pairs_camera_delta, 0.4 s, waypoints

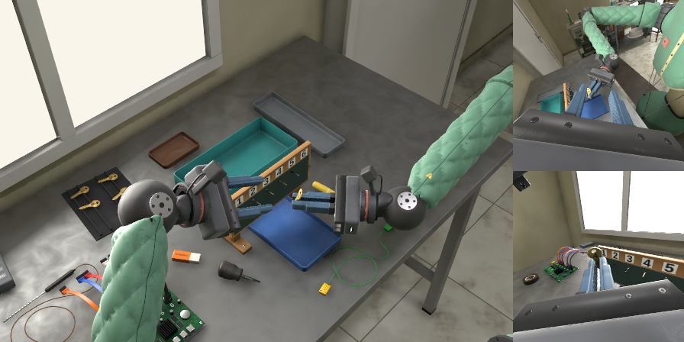R 84 61 1216, -99 -6 10, 11 -80 58, 7. L 5 41 1021, 79 -8 61, 30 92 -27, 40. Base. Camera 1093, -1 -70 -71

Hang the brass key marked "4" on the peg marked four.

R: position x=+8 y=+7 z=+62 rotation rx=-8.9 ry=+20.9 rz=+10.5 grip=-7 | L: position x=+0 y=+0 z=+0
